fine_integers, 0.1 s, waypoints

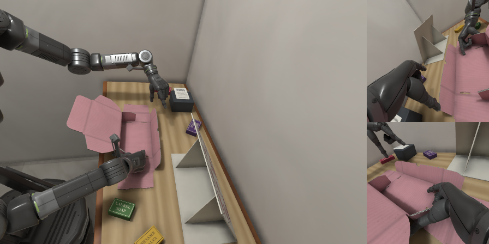R 494 77 25, -34 62 -70, 91 40 -8, 78, tips 33 -21 115, 23 100 126, 6 44 74, -10 41 66, -20 39 59. L 580 333 129, 18 -26 -95, -60 74 -32, 71, tips 15 12 123, 15 -105 124, 6 -44 74, -10 -41 66, -21 -39 60. Base. Camera 576 -461 716, 14 75 -65, 98 -2 19
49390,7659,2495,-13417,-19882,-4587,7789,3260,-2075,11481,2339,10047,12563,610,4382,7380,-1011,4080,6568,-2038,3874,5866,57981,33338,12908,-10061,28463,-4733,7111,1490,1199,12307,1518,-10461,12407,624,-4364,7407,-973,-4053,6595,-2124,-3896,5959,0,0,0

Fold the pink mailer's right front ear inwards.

48759,7869,729,-13427,-19578,-3856,6247,3596,-1509,11691,1710,10062,12509,609,4376,7378,-943,4031,6562,-2079,3926,5968,62979,33229,11908,-12136,27089,-4750,7176,1521,1142,12325,1517,-10581,12399,624,-4386,7382,-984,-4065,6568,-2084,-3892,6000,-8,-4,-8
